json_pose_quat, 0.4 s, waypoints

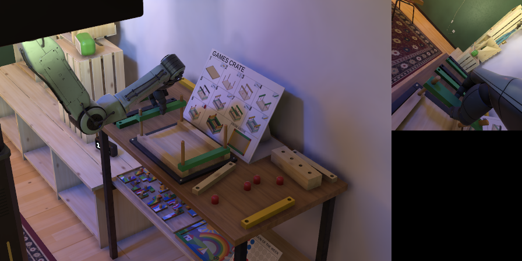R 599 121 123, 17 1 -99, 3 100 1, 9, tips 19 36 148, 21 75 150, 9 54 76, -13 52 68. Base. Camera -540 -1614 1289, 51 68 -52, 80 -60 0
{"arm": {"position": [0.599, 0.121, 0.123], "rotation": [0.085, 0.018, 0.996, 0.006], "gripper": 0.009, "thumb": [0.019, 0.036, 0.148], "index": [0.021, 0.075, 0.150], "middle": [0.009, 0.054, 0.076], "ring": [-0.013, 0.052, 0.068]}, "base": [0.000, 0.000, 0.000]}

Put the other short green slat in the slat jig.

{"arm": {"position": [0.599, 0.121, 0.066], "rotation": [0.088, 0.019, 0.996, -0.001], "gripper": 0.000, "thumb": [0.022, 0.058, 0.141], "index": [0.025, 0.054, 0.142], "middle": [0.008, 0.054, 0.076]}, "base": [0.000, 0.000, -0.001]}
